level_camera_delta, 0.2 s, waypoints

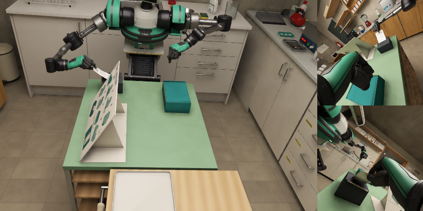R -297 745 1293, 79 59 16, 58 -81 10, 0, tips 15 48 122, 16 57 124, 7 45 62, -10 42 56, -22 42 51. L 133 708 1380, -27 95 -17, 82 32 47, 0, tips 21 -45 81, 17 -48 124, 6 -43 74, -10 -40 66, -22 -39 59. Base. Camera 1683, 5 60 80, 100 -9 0

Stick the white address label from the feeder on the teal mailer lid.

R498467499500500500500t504524487i506473486m500500500r500500500l500500500 L500500500t500500500i500499501m500500500l500500500 B500500500
